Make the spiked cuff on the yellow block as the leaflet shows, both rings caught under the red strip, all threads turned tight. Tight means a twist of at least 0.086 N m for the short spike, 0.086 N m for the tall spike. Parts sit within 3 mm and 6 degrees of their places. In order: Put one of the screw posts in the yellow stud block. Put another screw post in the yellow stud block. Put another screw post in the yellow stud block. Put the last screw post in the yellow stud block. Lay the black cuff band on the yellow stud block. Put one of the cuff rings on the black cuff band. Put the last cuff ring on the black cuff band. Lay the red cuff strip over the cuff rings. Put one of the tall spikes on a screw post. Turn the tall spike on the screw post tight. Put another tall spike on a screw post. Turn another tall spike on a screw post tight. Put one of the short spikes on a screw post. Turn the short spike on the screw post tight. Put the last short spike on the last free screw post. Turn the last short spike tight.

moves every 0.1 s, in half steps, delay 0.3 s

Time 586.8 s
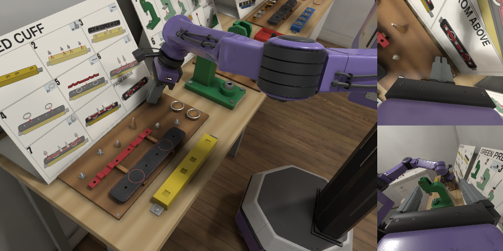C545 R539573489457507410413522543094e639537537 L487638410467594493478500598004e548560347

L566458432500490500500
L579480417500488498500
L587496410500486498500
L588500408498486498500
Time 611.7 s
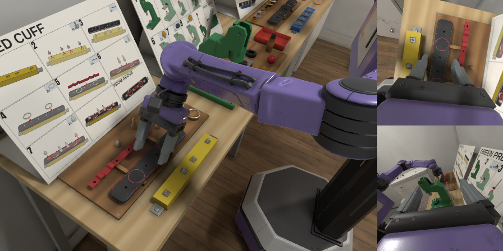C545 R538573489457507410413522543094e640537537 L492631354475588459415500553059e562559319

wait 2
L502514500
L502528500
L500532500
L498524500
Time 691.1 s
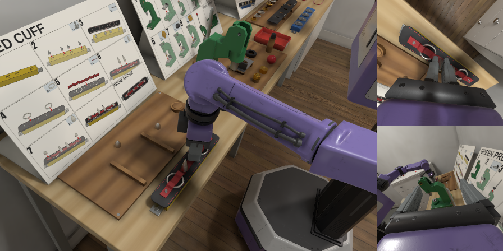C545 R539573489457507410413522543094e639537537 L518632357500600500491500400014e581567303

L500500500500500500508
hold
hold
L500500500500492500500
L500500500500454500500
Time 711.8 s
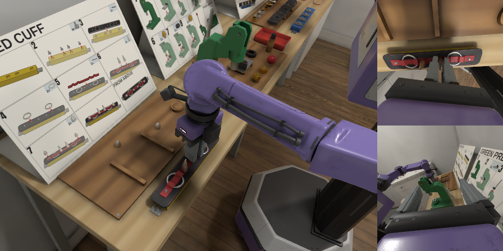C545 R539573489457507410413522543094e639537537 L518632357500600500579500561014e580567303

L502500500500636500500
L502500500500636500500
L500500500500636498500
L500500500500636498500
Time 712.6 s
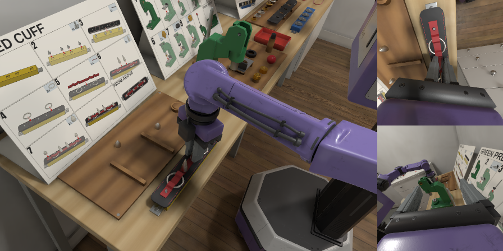C545 R539573489457507410413522543094e639537537 L518632357500600500554500416014e580567303

hold
hold
hold
L502498500500500500510
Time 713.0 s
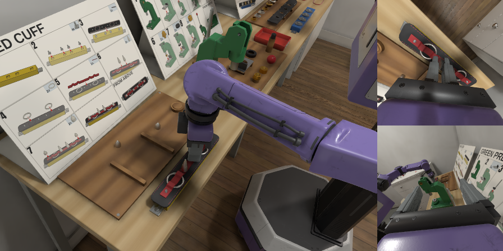C545 R539573489457507410413522543094e639537537 L518632357500600500497500400014e580567303

L500498500500500500508
hold
L500500500
L500500500500494500500
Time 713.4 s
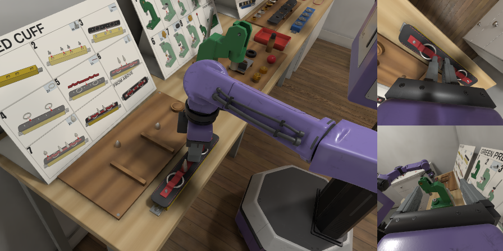C545 R539573489457507410413522543094e639537537 L518632357500600500496500400025e580567303

L502500500500458500500
L500498500500418500500
L500498500500388500500
L500498500500378500500
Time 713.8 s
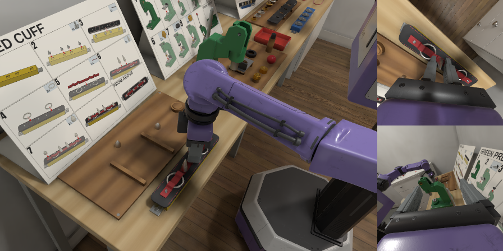C545 R539573489457507410413522543094e639537537 L518632357500600500497500400022e580567303

L500500500500376500500
L500500500500382500500
L500500500500418500500
L500500500500458500478
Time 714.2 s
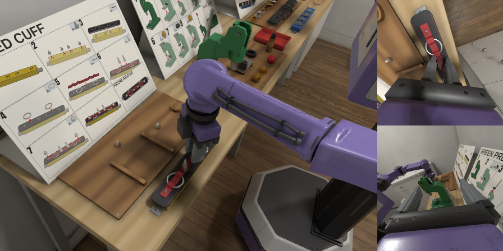C545 R539573489457507410413522543094e639537537 L518632357500600500552500414022e580567303

hold
hold
hold
hold
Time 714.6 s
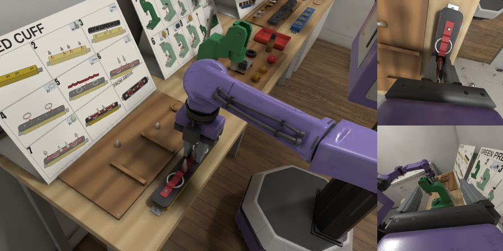C545 R539573489457507410413522543094e639537537 L518632357500600500589500454022e580567303

hold
L502500500500540500500
L502500500500578500500
L500500500500606500500
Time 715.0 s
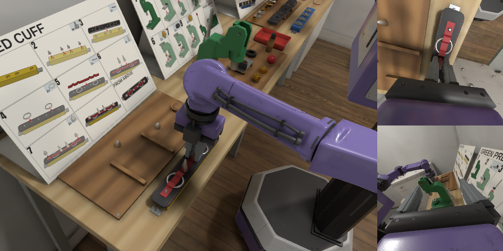C545 R539573489457507410413522543094e639537537 L518632357500600500589500455013e580567303

L500500500500612500500
L500502500500614500500
L500502500500608500500
L500502500500576500500
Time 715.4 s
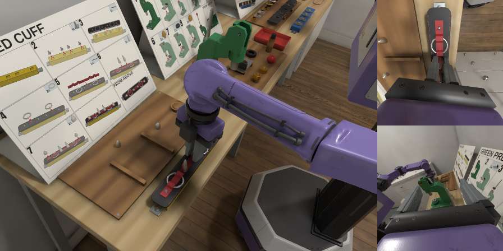C545 R538573489457507410413522543094e639537537 L518632357500600500573500432013e581567303

L500502500500540500500
hold
hold
hold
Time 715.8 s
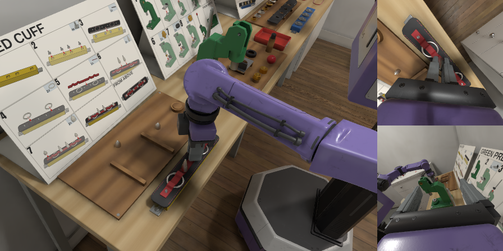C545 R539573489457507410413522543094e639537537 L518632357500600500515500401013e580567303

L502500500500498500510
L502500500500498500509
hold
L500500500
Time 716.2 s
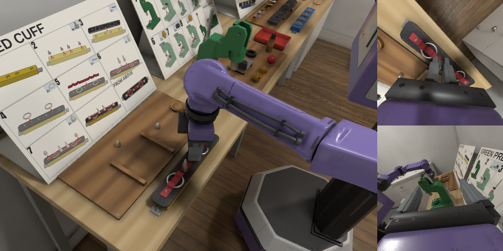C545 R539573489457507410413522543094e639537537 L518632357500600500504500400013e580567303

L500500500500492500500
L500500500500450500500
L500500500500402500500
L500500500500368500500
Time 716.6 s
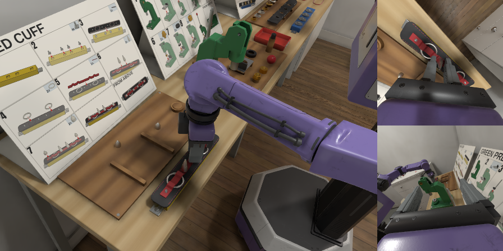C545 R539573489457507410413522543094e639537537 L518632357500600500505500400022e581567303

L500500500500358500500
L500500500500356500500
L500500500500354500500
L500500500500354500500
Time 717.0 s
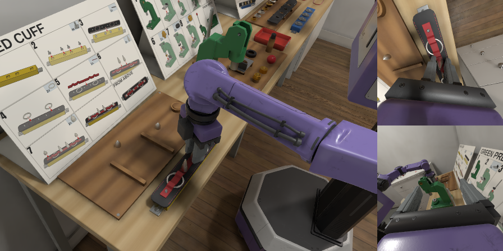C545 R539573489457507410413522543094e639537537 L518632357500600500558500419022e581567303

L500498500500354500500
L500498500500354500500
L500500500500354500500
L500502500500354500500
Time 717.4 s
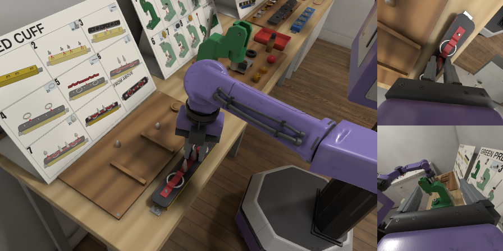C545 R539573489457507410413522543094e639537537 L518632357500600500600500494022e581567303

L500502500500354500500
L500502500500354500500
L500502500500354500500
L500502500500354500500
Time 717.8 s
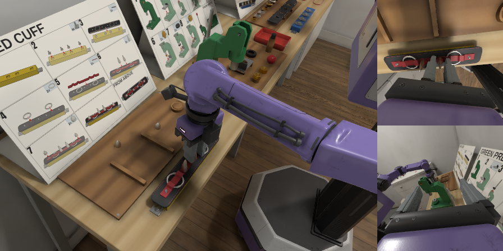C545 R539573489457507410413522543094e639537537 L518632357500600500567500574022e581567303

L500502500500362500500
L500500500498404500500
L500500500498450500500
hold
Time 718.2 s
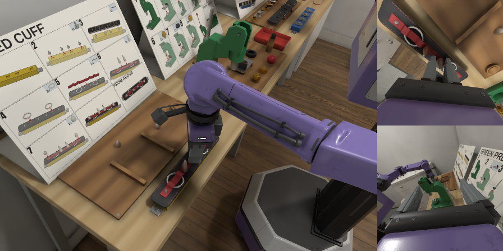C545 R539573489457507410413522543094e639537537 L518633357500600501484499599022e581567303

hold
hold
hold
L502500500502500500478
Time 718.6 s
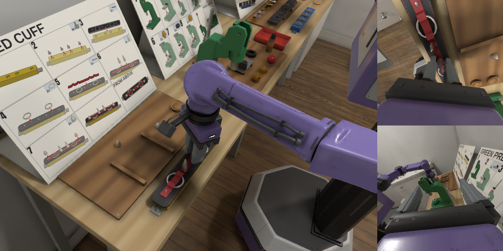C545 R539573489457507410413522543094e639537537 L518633357500600500454500589022e580567303

hold
hold
hold
hold
hold
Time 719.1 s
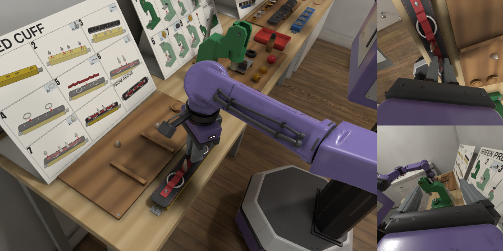C545 R539573489457507410413522543094e639537537 L518633357500600500454499589014e581567303

L500500500500546500500
L500500500500590500500
L500500500500622500500
L500500500500628500500
L500500500500630500500
L500500500500632500500
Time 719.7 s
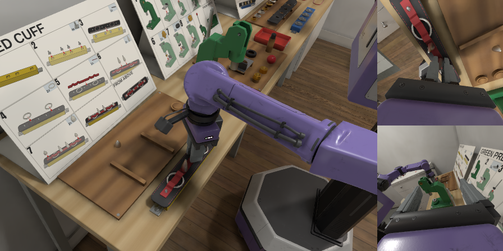C545 R539573489457507410413522543094e639537537 L518633357500600500475500597014e581567303

L500500500500632500500
L500500500500628500500
L500500500500610500500
L500500500500588500500
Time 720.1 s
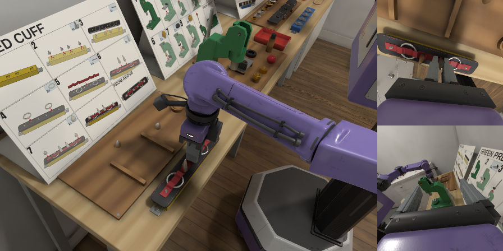C545 R539573489457507410413522543094e639537537 L518633357500600500551500586014e580567303

L500500500500564500500
L500500500500546500500
L502500500500526500500
hold
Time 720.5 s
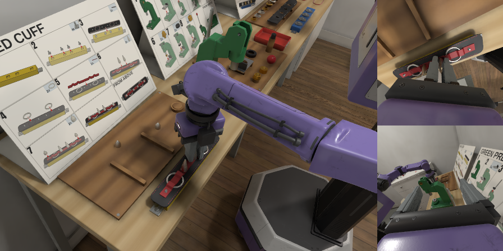C545 R539573489457507410413522543094e639537537 L518633357500600500594500533015e580567303

hold
hold
L500500500500518500500
L500500500500536500500
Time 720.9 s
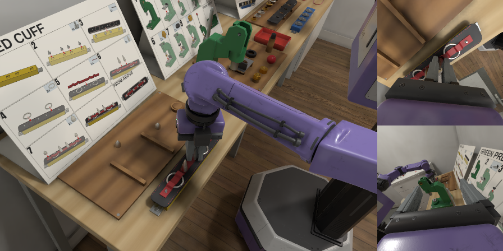C545 R539573489457507410413522543094e639537537 L518633357500600500599500513014e581567303

L500500500500548500500
L500500500500548500500
L500500500500534500500
L500500500500518500500
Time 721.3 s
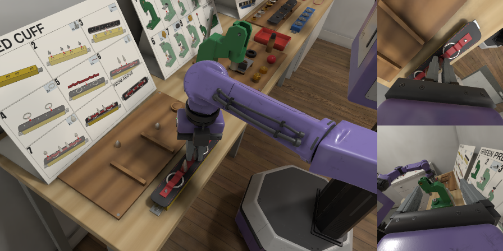C545 R539573489457507410413522543094e639537537 L518633357500600500600500504014e581567303

hold
hold
hold
L502500500500500500510
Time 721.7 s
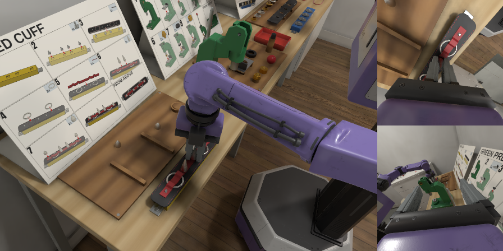C545 R539573489457507410413522543094e639537537 L518633357500600500598500482014e580567303

hold
hold
hold
hold
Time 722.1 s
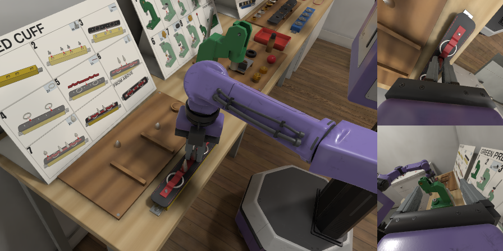C545 R539573489457507410413522543094e639537537 L518633357500600500598500481015e581567303

hold
L500500500500452500500
L500500500500402500500
L500500500500368500500
L500500500500360500500
L500500500500358500500
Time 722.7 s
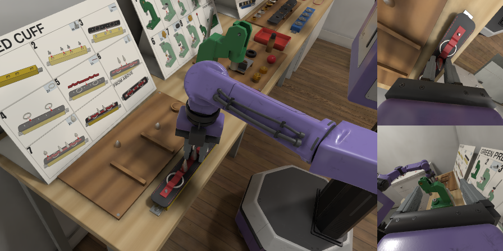C545 R539573489457507410413522543094e639537537 L518633357500600500598500482024e581567303

L500500500500364500500
L500498500500406500500
L500498500500452500476
hold
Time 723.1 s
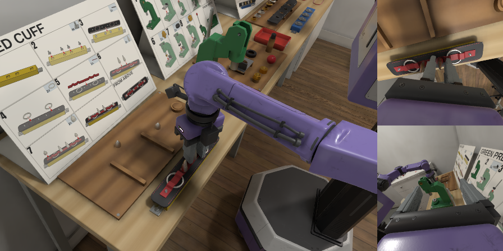C545 R539573489457507410413522543094e639537537 L518633357500600500583500556024e581567303

hold
hold
L500500500
hold
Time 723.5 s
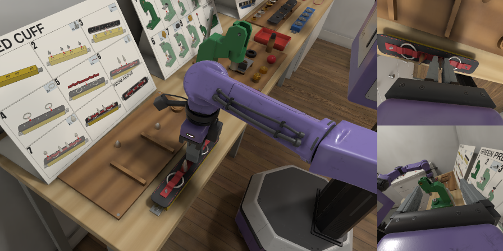C545 R539573489457507410413522543094e639537537 L518633357500600500543500590014e581567303

hold
L500500500500524500500
L500500500500546500500
L500500500500564500500
L500500500500566500500
L500500500500554500500
L500500500500538500500
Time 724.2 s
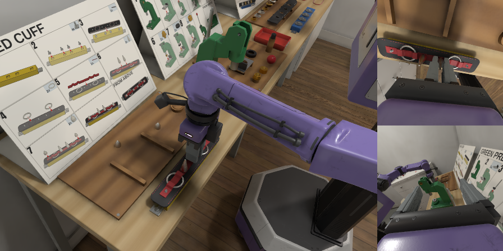C545 R539573489457507410413522543094e639537537 L518633357500600500553500585014e580567303

L500500500500526500500
L500500500500524500500
L500500500500524500500
L500500500500500500500
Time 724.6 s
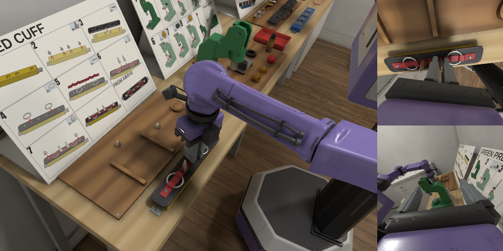C545 R539573489457507410413522543094e639537537 L518633357500600500578500562014e580567303

hold
hold
hold
hold
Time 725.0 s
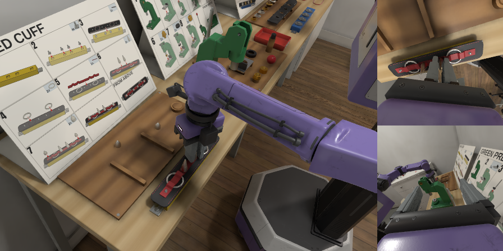C545 R539573489457507410413522543094e639537537 L518633357500600500585500552014e580567303

L500500500500500500510
hold
hold
hold
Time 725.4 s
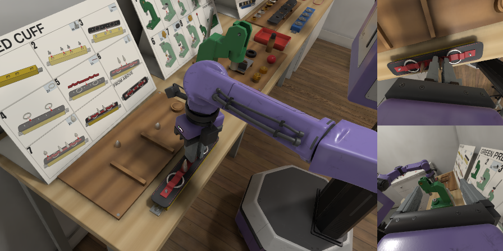C545 R539573489457507410413522543094e639537537 L518633357500600500583500556014e580567303

L500478502
L497458506500496500506
L485452517500476500500
L476464528500452500500
L465480541500430500500
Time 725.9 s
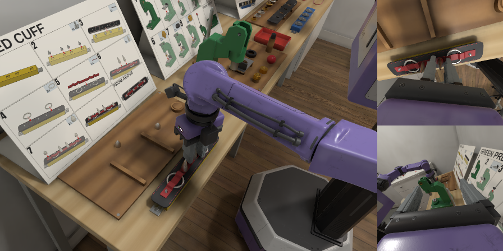C545 R539573489457507410413522543094e639537537 L518632357500600500583500556024e580567303

L460492550500420500500
L455498556500414500500
L455500556500412500500
L455500558500412502500
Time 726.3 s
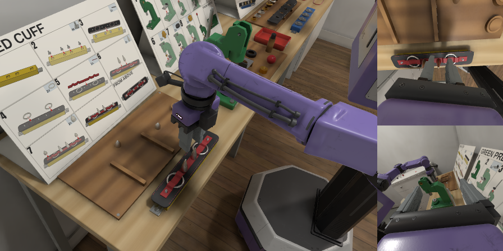C545 R539573489457507410413522543094e639537537 L514625361500600500567500574030e576560306

L455500556500412502500
L455500556502412502500
L455500554502412502500
L458506552500414502500
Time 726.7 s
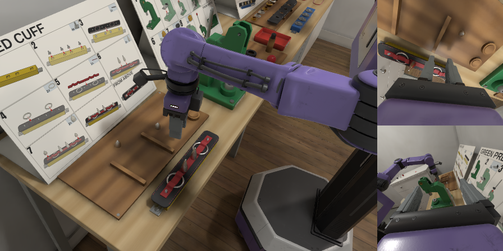C545 R539573489457507410413522543094e639537537 L506625371501600499520501598030e566551316

L464514543500420502500
L475530532500444500500
L484538521
L491538511
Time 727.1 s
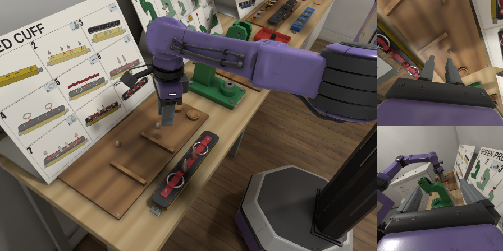C545 R539573489457507410413522543094e639537537 L498625381500600500467500595030e558549327

L496526504500498502500
L498514502
hold
hold
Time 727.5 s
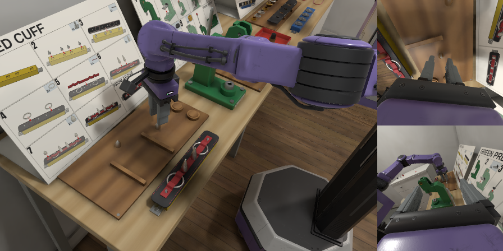C545 R539573489457507410413522543094e639537537 L494631385501600500445501584030e554551333

hold
L500516498502502500497
L500530498
L500534498
L500526500
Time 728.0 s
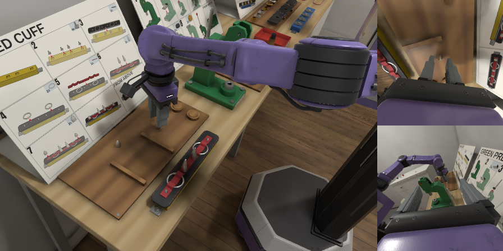C545 R539573489457507410413522543094e639537537 L494633386500600500445500583030e554552333

hold
hold
hold
L500500500500500500473
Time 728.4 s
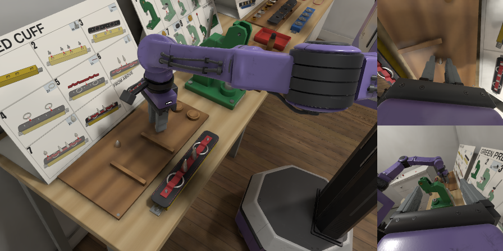C545 R538573489457507410413522543094e639537537 L494638385500600500446500584027e553554334

hold
hold
hold
hold
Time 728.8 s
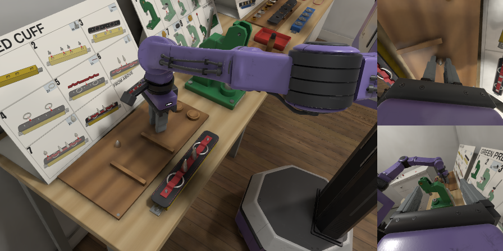C545 R539573489457507410413522543094e639537537 L494639386500600500446500584014e553554334

hold
L502478500
L502454500
L510432497
L517428492500496500500
L527440490500478500500
L533456487500456500500
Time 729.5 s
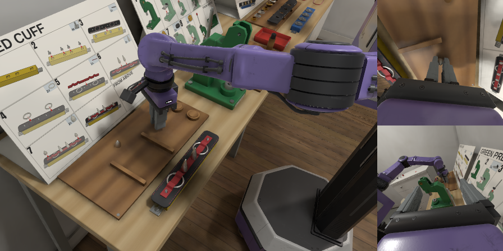C545 R538573489457507410413522543094e639537537 L494636386500600500446500584014e554553333

L541472482500434498500
L545482482500424498500
L552490479500418498500
L556496479498416498500
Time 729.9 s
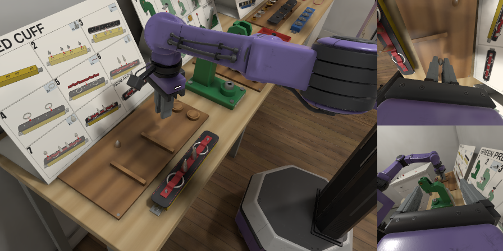C545 R539573489457507410413522543094e639537537 L498625384499600501436499577014e558549328

L560498477498416498500
L562500477500416498500
L562500475500416500500
L562502475500416500500
